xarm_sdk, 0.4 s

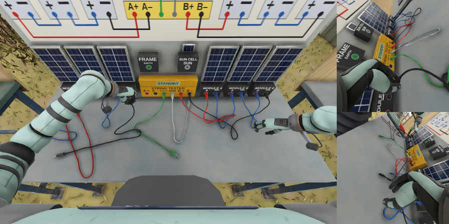R 349 -411 89, 13 -6 -99, 42 91 0, 26, tips 12 20 104, 18 58 105, 3 58 105. L 469 171 145, 15 8 -99, -57 82 -2, 8, tips 12 -28 104, 17 -49 105, 3 -49 105. Base. Head 0 54. Camera 72 -1 632, 57 0 -82, 0 -100 0
right.set_servo_cartesian([348.6, -411.2, 89.3, -179.9, 8.3, 155.0])
right.set_gripper_position(274)
right.move_thumb(12.5, 19.8, 104.4)
right.move_index(17.6, 58.4, 104.9)
right.move_middle(3.0, 58.4, 105.3)
left.set_servo_cartesian([469.4, 170.9, 145.0, -179.0, 9.8, -145.3])
left.set_gripper_position(90)
left.move_thumb(12.4, -28.0, 104.4)
left.move_index(17.3, -48.9, 105.1)
left.move_middle(3.4, -49.4, 105.3)
base.move(0.0, 0.0, 0.0)
head.move(-0.1, 54.1)

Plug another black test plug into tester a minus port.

right.set_servo_cartesian([348.6, -411.4, 89.0, -180.0, 8.3, 155.0])
right.set_gripper_position(273)
right.move_thumb(12.7, 19.9, 104.1)
left.set_servo_cartesian([499.4, 93.1, 109.8, -179.4, 9.6, -165.0])
left.set_gripper_position(0)
left.move_thumb(14.4, -46.8, 97.4)
left.move_index(16.8, -37.2, 100.6)
left.move_middle(3.7, -42.7, 102.4)
base.move(0.0, 0.1, 0.0)
